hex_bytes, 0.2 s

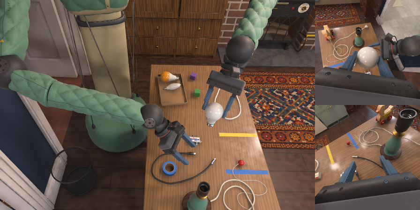R 127 786 438, 68 67 -30, -40 0 -91, 70. L 197 604 496, -33 74 -58, -87 0 50, 58. Base. Camera 930, 1 76 65, 100 -1 0

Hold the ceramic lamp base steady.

7FF8038058008008005D18007FC8068008008008348917BC819
